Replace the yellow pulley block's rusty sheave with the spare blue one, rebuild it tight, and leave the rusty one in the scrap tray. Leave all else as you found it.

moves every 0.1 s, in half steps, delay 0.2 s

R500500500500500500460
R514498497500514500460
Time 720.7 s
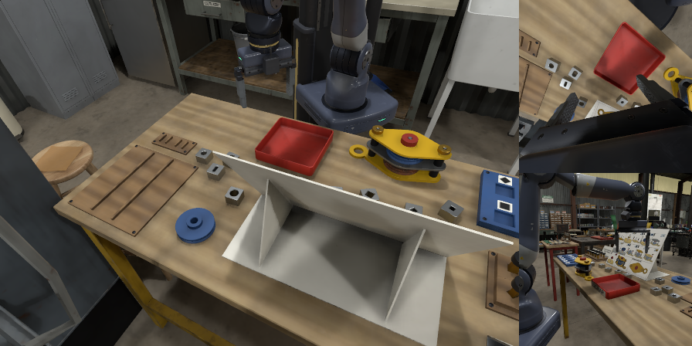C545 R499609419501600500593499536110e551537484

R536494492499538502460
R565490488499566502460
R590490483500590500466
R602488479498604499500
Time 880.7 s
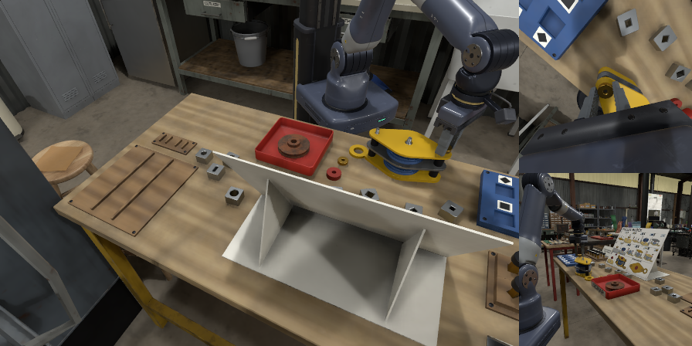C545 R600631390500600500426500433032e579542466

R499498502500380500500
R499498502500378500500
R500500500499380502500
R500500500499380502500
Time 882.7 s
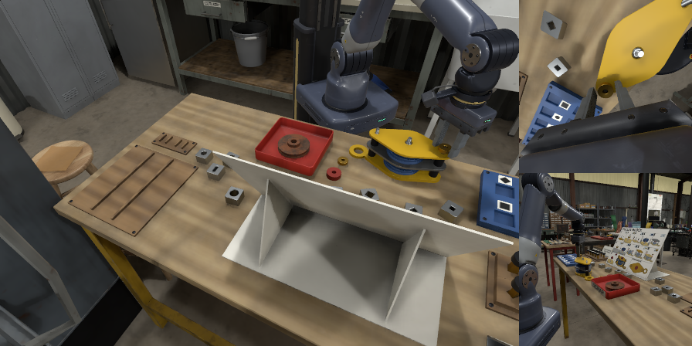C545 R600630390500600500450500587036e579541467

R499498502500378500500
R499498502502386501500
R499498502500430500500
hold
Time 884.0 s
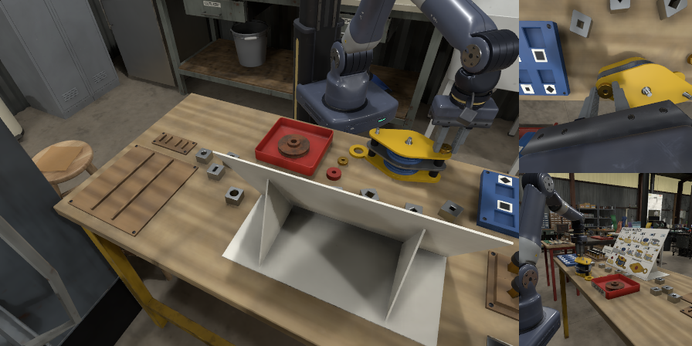C545 R600631390500600500405500530026e579542467

R499498502499622497500
R500498500499622497500
R500498500499620497500
R500498500498622499500
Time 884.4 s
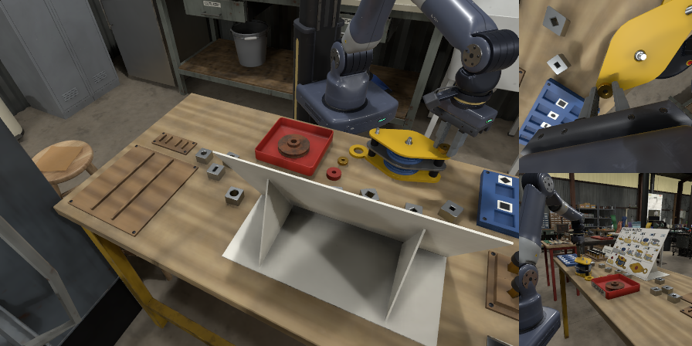C545 R600631390500600500464500593026e579541467

R500498500498620499500
R500498500498620499500
R500498500498620499500
R500498500497620498500
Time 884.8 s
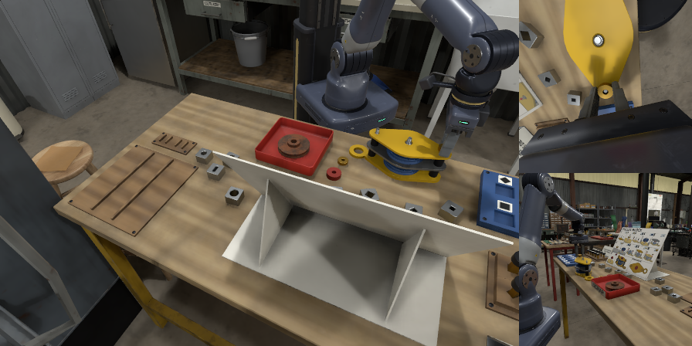C545 R600631390500600500551500586026e579542467

R500498500497622498500
R500498500498622499500
R500498500498620499500
R500498500498620499500
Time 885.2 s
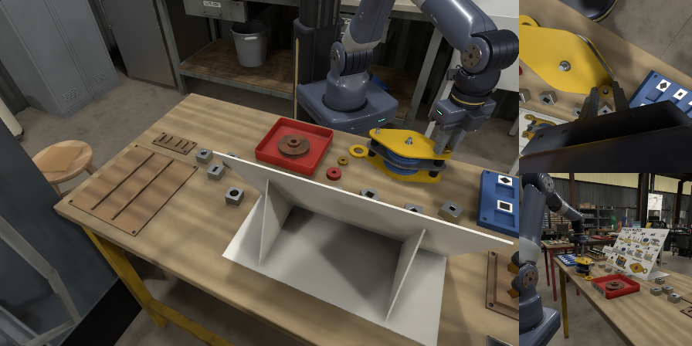C545 R600631390500600500599500513026e579541467

R500498500498622499500
R500498500498622499500
R500498500498618499500
R500498500497620498500
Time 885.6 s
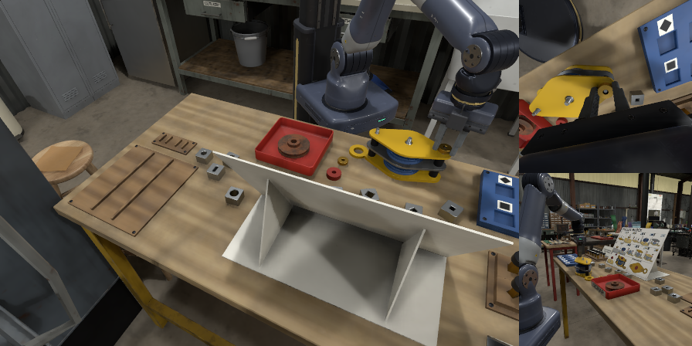C545 R600631390499600500572501430026e579542466

R500498500497622498500
R500498500497622498500
R500498500498622499500
R498498499498620499500
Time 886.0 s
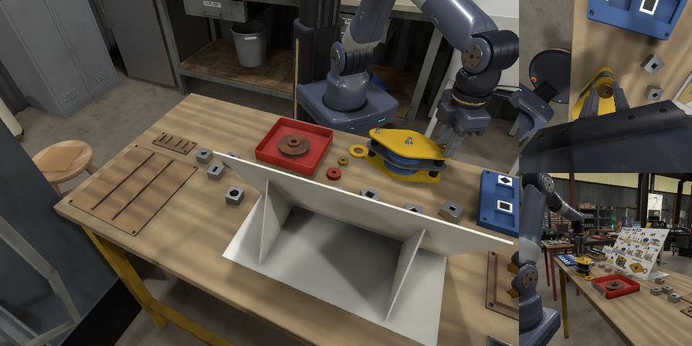C545 R600631390500600501491501400026e579542466

R500498500498612499500
R500498500497572501500
R500498500497526501500
hold
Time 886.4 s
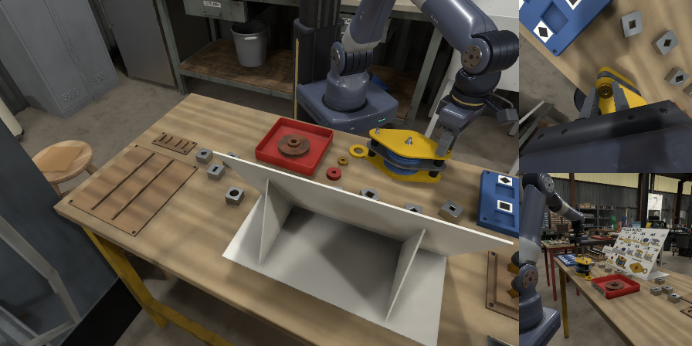C545 R600631390500600501417501444026e579542466

hold
R499498502498450499515
R499498502499400502510
R497500501499380502500
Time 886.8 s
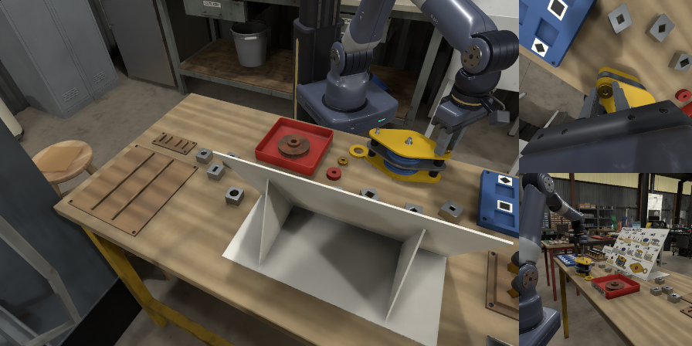C545 R600631390500600501411500454026e579542466

R500500500500380500500
R499500502500378500500
R499498502501378503500
R499498502501378503500
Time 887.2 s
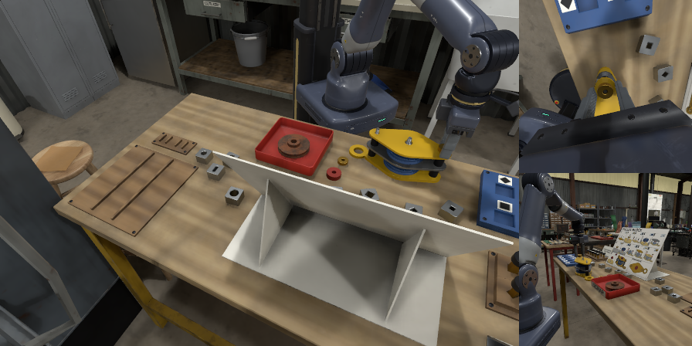C545 R600631390500600500472500404036e579542467

R499500502500378500500
R497500501500380500500
R497498501502380501500
R499498502502380501500
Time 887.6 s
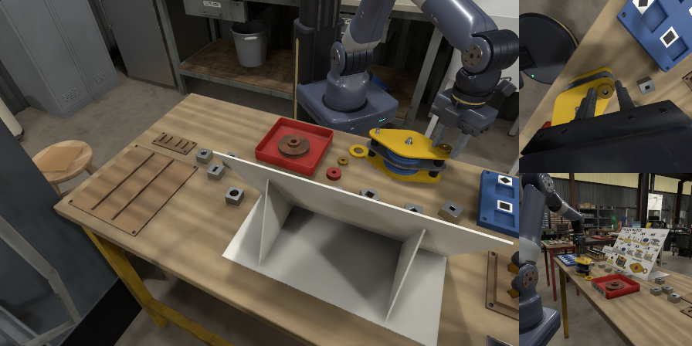C545 R600631390500600500559500419036e579541467

R499500502500378500500
R499500502499378502500
R500498500499380502500
R500498500502380501500
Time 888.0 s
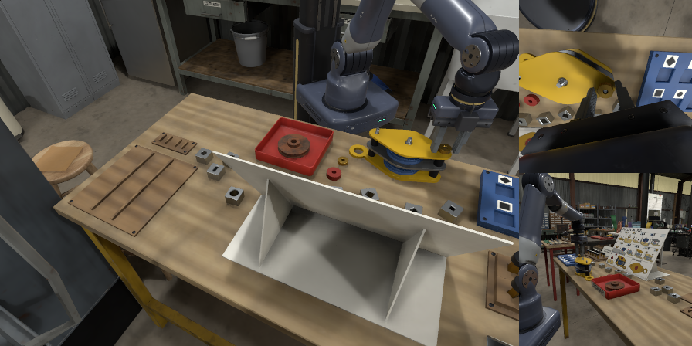C545 R600631390500600500600500507036e579541467

R499500502502380501500
R499500502499380502500
R499498502499378502500
R499498502502378501500
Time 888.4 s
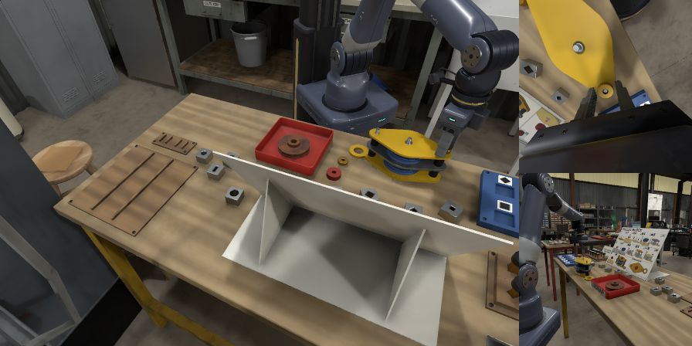C545 R600631390500600500566500575036e579542466

R499500502502380501500
R498500499500380500500
R498498499499380502500
R499498502499380502500
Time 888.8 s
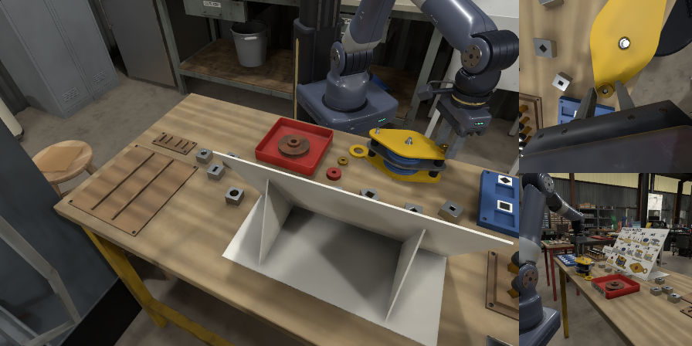C545 R600631390500600500482500598036e579542467

R499498502500378500500
R499498502502380501500
R499500502502388501500
R499500502500428500500
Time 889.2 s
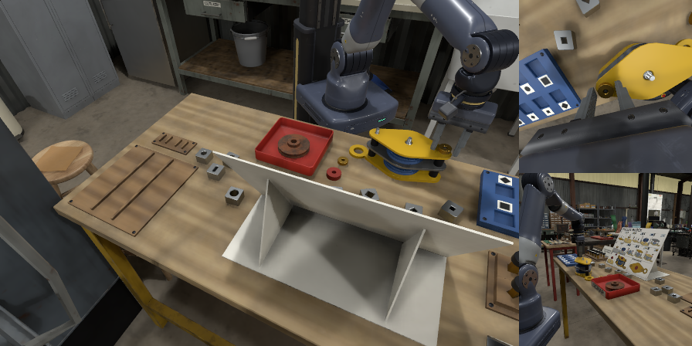C545 R600631390500600500412500547036e579541467

R500498500498476499500
R500498500
R499498502500500500500
hold
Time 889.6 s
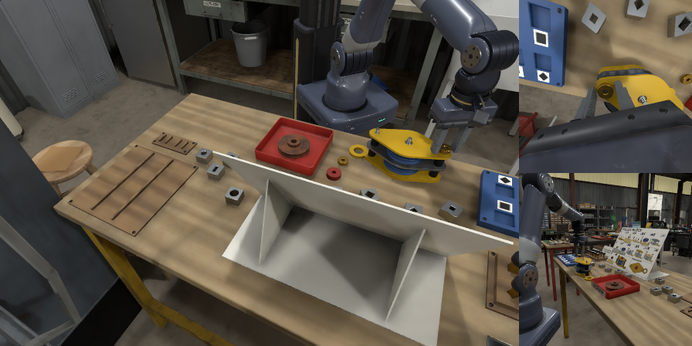C545 R600631390500600500400500495036e579542467

R499500502500508500464
R499500502500550500500
R499500502500594500500
R500498500498618499500
R500498500498622499500
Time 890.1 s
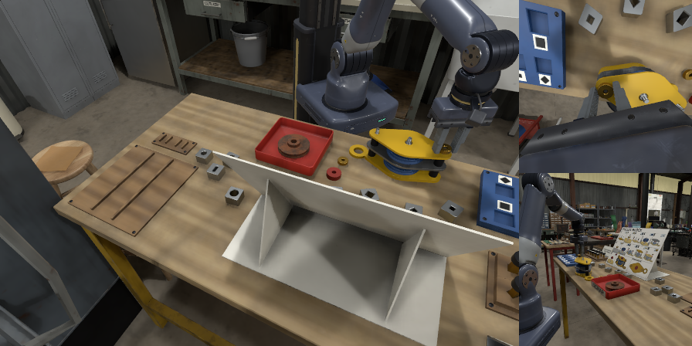C545 R600631390500600500400500510027e579542467

R500498500499620497500
R500498500499620497500
R500498500498620499500
R500498500498620499500
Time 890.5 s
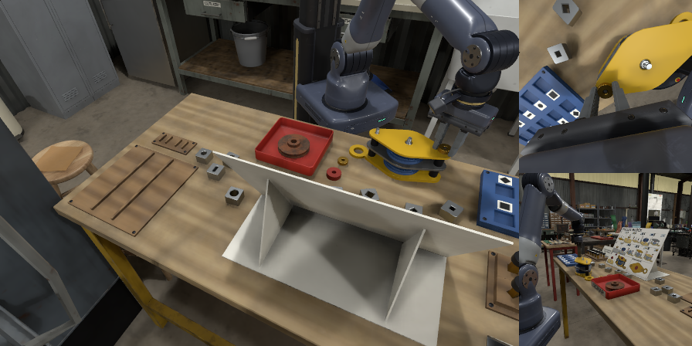C545 R600631390500600500444500583026e579542467

R500498500498620499500
R500498500497622498500
R500498500497622498500
R500498500498620499500
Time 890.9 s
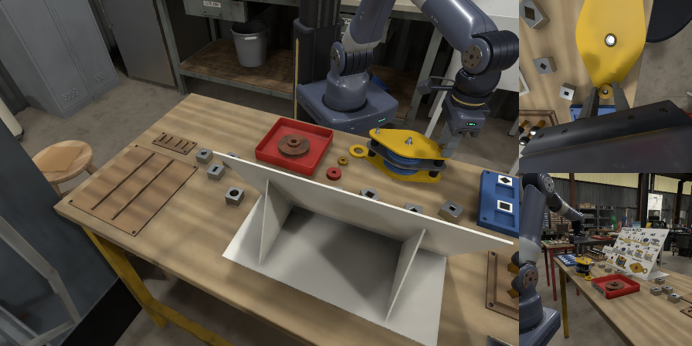C545 R600631390500600501530499595026e579542466

R500498500498622499500
R500498500498622499500
R500498500498618499500
R498498499498620499500
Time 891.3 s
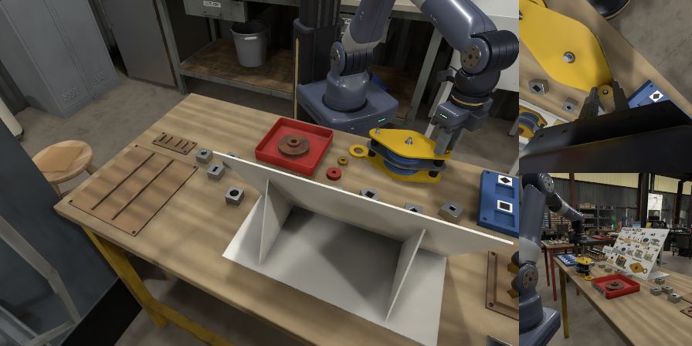C545 R600631390500600500594500534026e579542467

R498498499498620499500
R500498500498620499500
R500498500498622499500
R500498500498620499500
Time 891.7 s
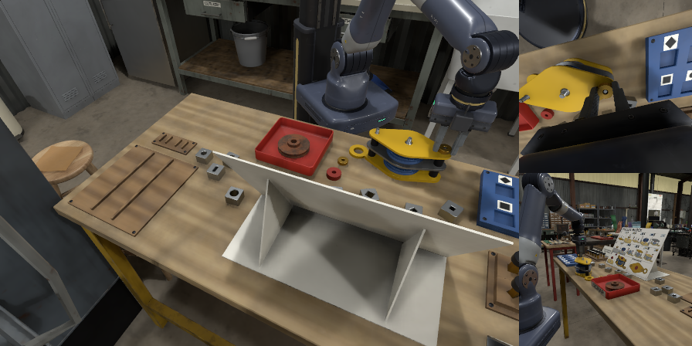C545 R600631390500600500586500449026e579542466

R499498502497620498500
R499498502497620498500
R499498502498620499500
R499498502498622499500
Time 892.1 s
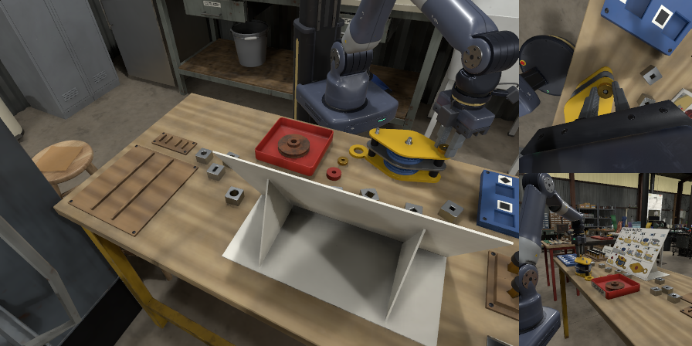C545 R600631390500600501513501401026e579542466

R499498502498622499500
R499498502498612499500
R499498502498572499500
hold
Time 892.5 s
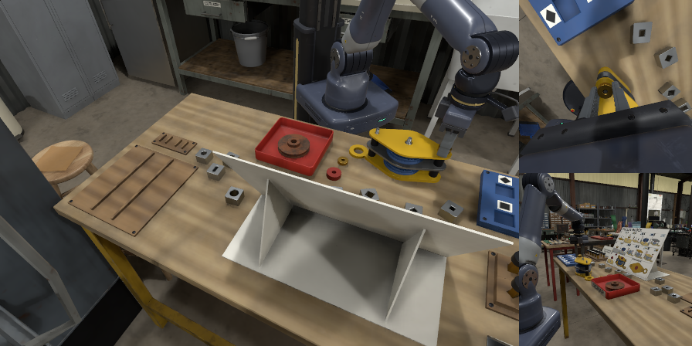C545 R600631390500600500431500428026e579542466

hold
R500498500500500500500
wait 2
R499498502500450500515
R499498502499400502510
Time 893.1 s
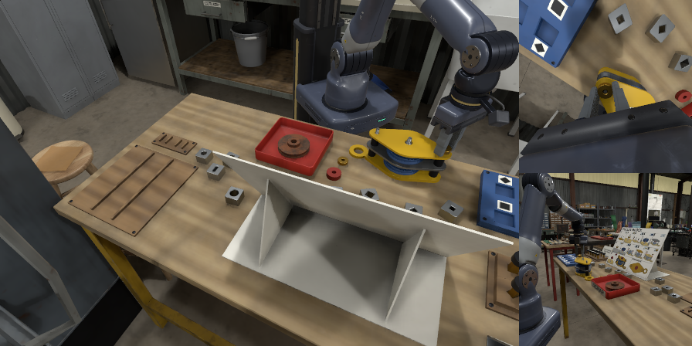C545 R600631390500600500412500453026e579542466

R499498502499382502500
R499500502502378501500
R499500502502378501500
R500500500500380500500
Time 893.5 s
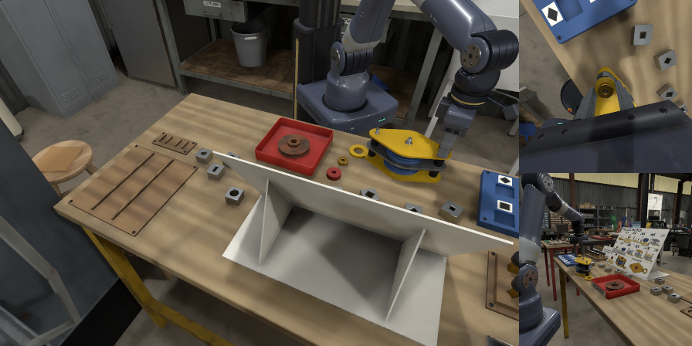C545 R600631390500600499451499413036e579541467

R500498500500382500500
R497498501501380503500
R497500501501378503500
R499500502500378500500
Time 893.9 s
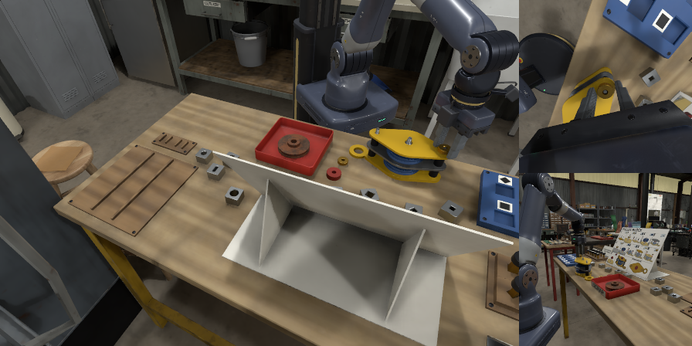C545 R600631390500600500539500408036e579542467

R499498502500380500500
R499498502502382501500
R499500502502380501500
R500500500500378500500
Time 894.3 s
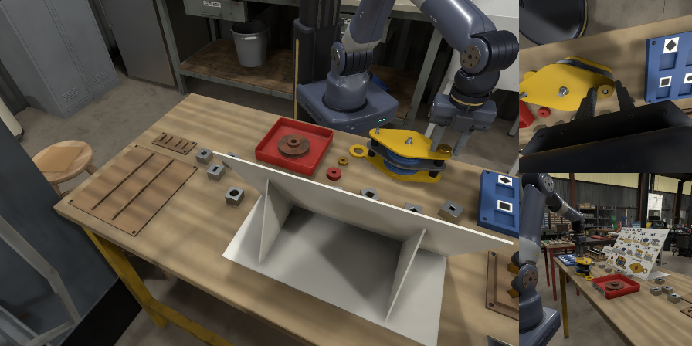C545 R600631390500600500596500473036e579541467

R499498502499380502500
R499498502499380502500
R499498502502380501500
R499500502502378501500
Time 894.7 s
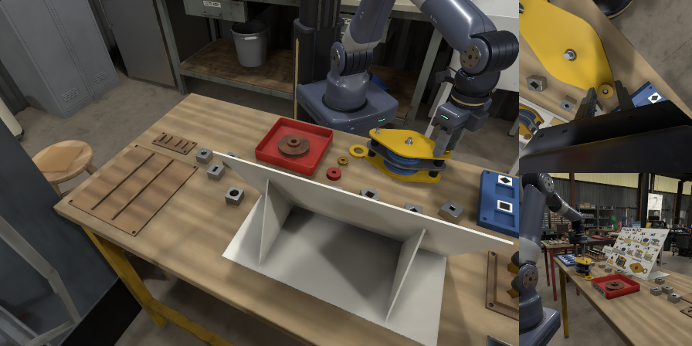C545 R600631390500600500581500559036e579541467

R500500500500380500500
R500498500499382502500
R497498501499380502500
R499498502500378500500
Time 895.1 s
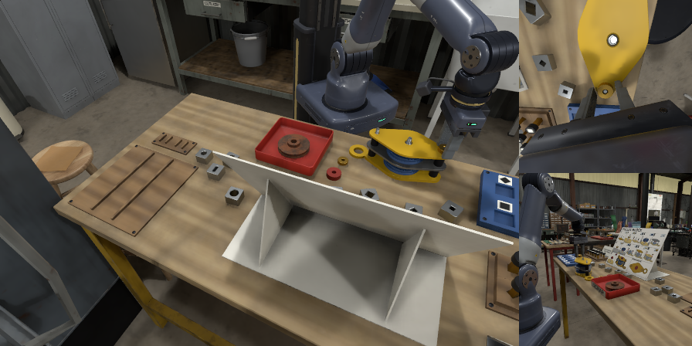C545 R600631390500600500504500600036e579542466

R499500502502380501500
R499500502501380503500
R500498500500380500500
R500498500500388500500
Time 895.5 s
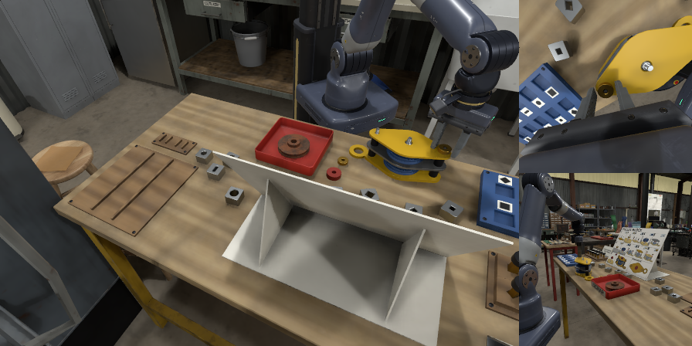C545 R600631390500600500424500565036e579542466

R497500501500428500500
hold
R499498502
hold
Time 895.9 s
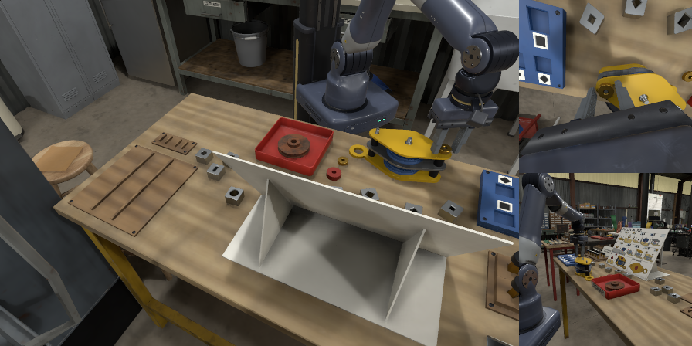C545 R600631390500600500400500496036e579542466

hold
hold
R499500502500550500464
R499500502498600499500
R499500502498620499500
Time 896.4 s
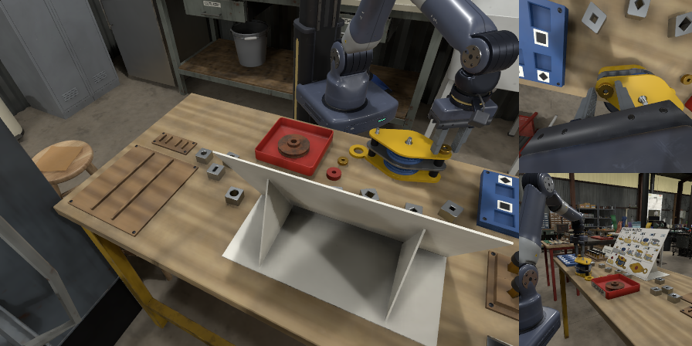C545 R600631390500600500400500495036e579542467

R500498500498620499500
R499498502501620498500
R499498502499620497500
R499498502498620499500
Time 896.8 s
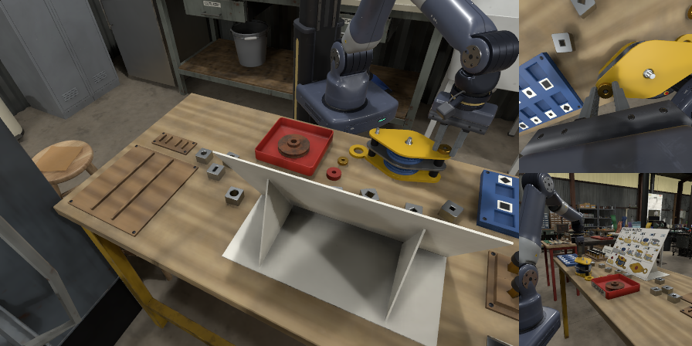C545 R600631390500600500428500569026e579542467

R499498502498620499500
R500498500498620499500
R500498500498622499500
R500498500497620498500
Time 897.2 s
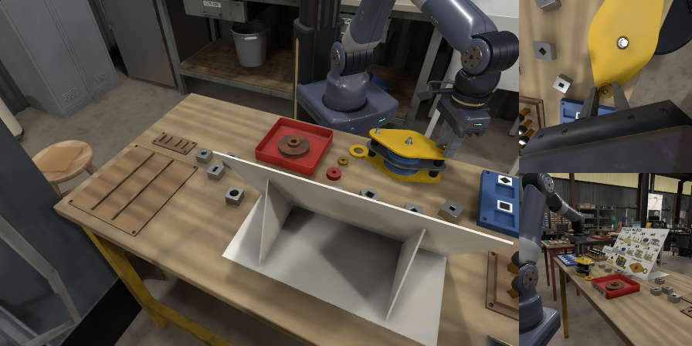C545 R600631390500600500508500600026e579542466

R500498500497622498500
R500498500498622499500
R500498500498622499500
R500498500498620499500
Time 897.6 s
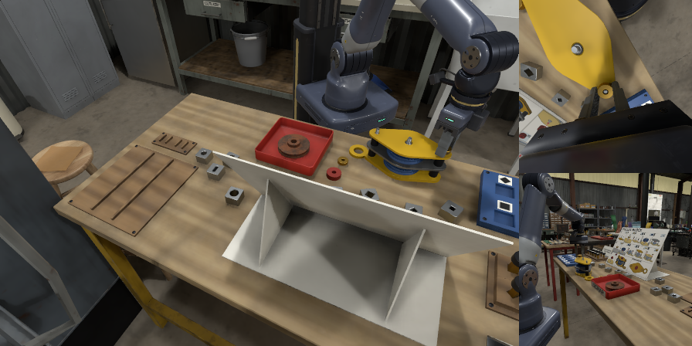C545 R600631390500600500589500546026e579542466

R500498500498620499500
R500498500498622499500
R500498500498622499500
R500498500498622499500
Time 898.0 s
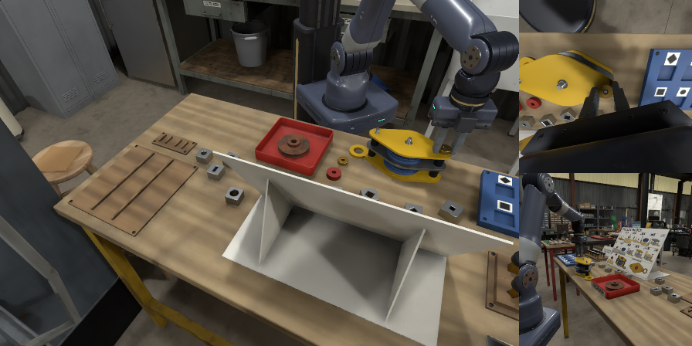C545 R600631390500600500595500470026e579542466

R500498500498620499500
R500498500498620499500
R500498500497622498500
R500498500497622498500
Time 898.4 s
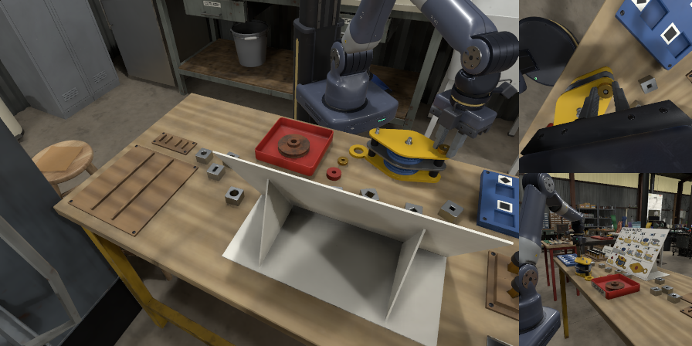C545 R600631390500600501536501407026e579542466

R500498500498622499500
R500498500498622499500
R500498500497612501500
R500498500497570501500
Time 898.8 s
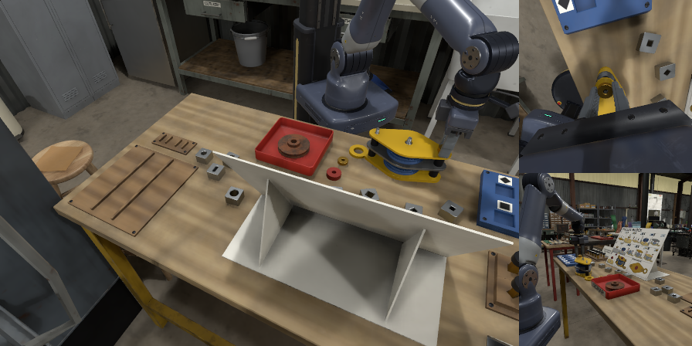C545 R600631390500600501448501414026e579542466

hold
hold
hold
R498498499499452502515
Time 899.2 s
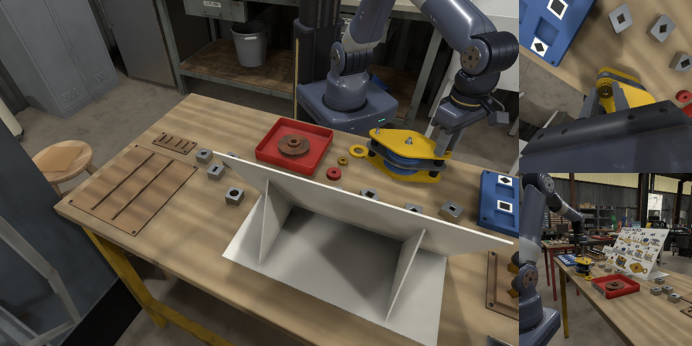C545 R600631390500600500412500453026e579542466

R498498499499404502510
R499498502499382502500
R499500502500382500500
R499500502500382500500
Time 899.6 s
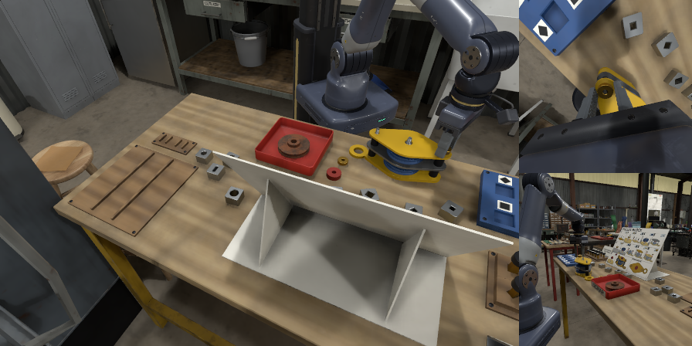C545 R600631390500600500432500426036e579542466

R499500502500382500500
R499498502501382503500
R499498502501382503500
R499500502500384500500
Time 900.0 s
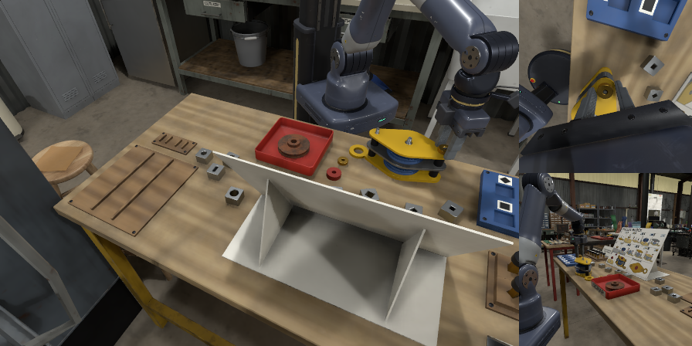C545 R600631390500600500514500401036e579542467

R499500502500384500500
R497498501502382501500
R499498502502384501500
R499500502500386500500
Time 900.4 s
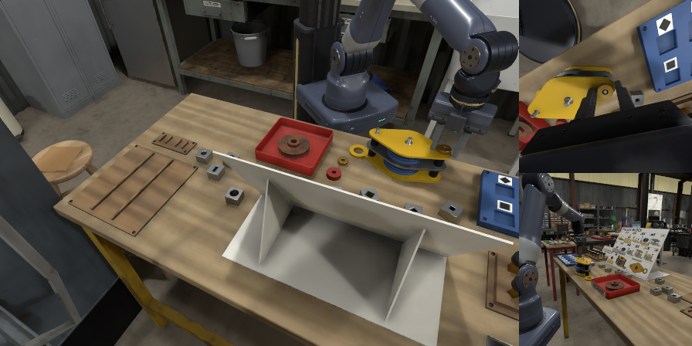C545 R600631390500600500585500447036e579541467

R499500502499384502500
R499498502499382502500
R500498500502384501500
R498498499502382501500
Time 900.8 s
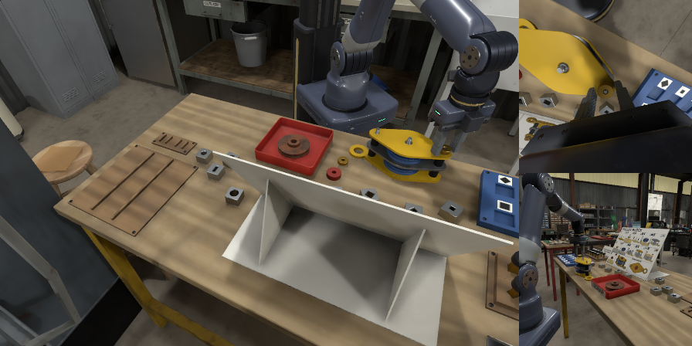C545 R600631390500600500595500531036e579541467

R497500501500384500500
R499498502499382502500
R499498502499384502500
R499500502502382501500
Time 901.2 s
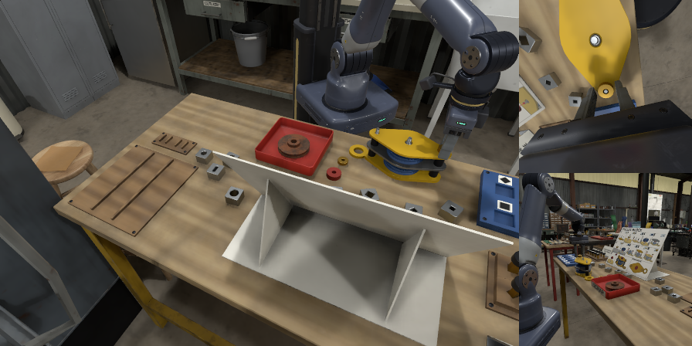C545 R600631390500600500537500593036e579542466

R499500502502384501500
R500500500500382500500
R500498500499382502500
R499498502499384502500
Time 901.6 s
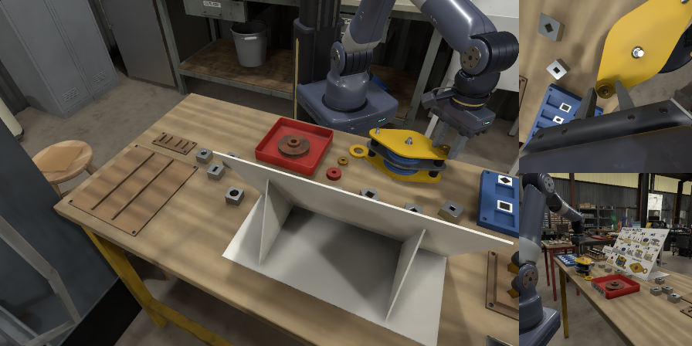C545 R600631390500600500443500582036e579542466

R499498502500390500500
R499498502500432500500
R499500502500474500500
hold
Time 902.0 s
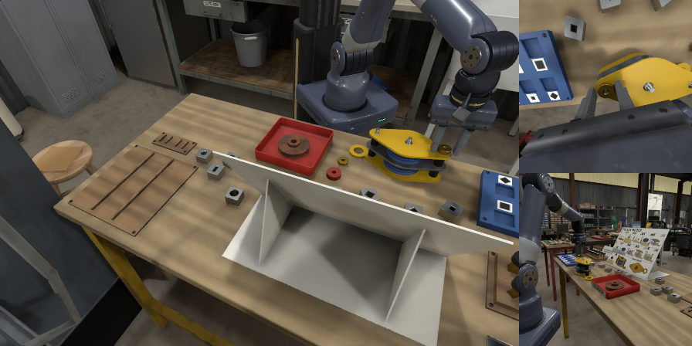C545 R600631390500600500403500523036e579542467

hold
R497498501500550500464
R498498499500600500500
R500500500498620499500
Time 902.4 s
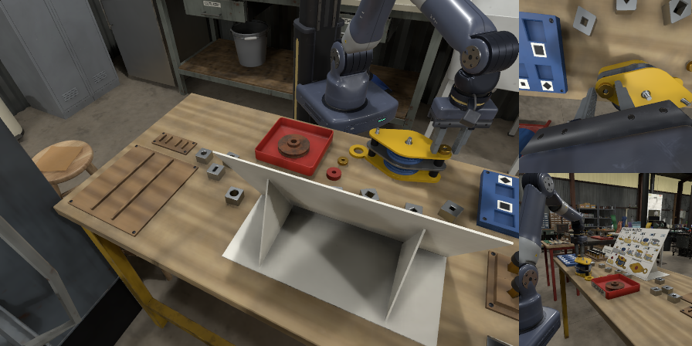C545 R600631390500600500401500515036e579542467

R500500500498622499500
R500500500499622497500
R500500500499620497500
R500500500498622499500
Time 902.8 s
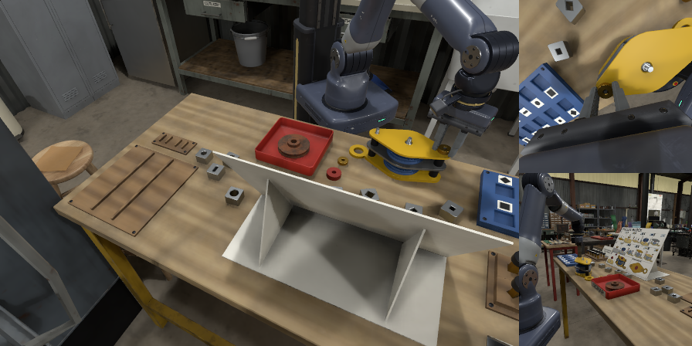C545 R600631390499600500440500580026e579542466

R500500500498620499500
R500500500498622499500
R500500500497622498500
R500500500497618498500
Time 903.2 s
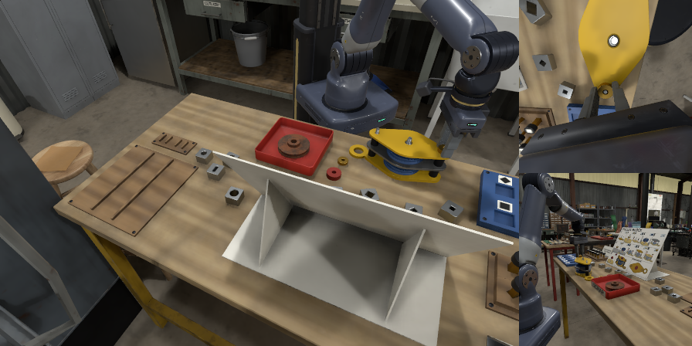C545 R600631390500600501525499597026e579542466

R500500500498618499500
R500500500498620499500
R500500500498622499500
R498500499498620499500
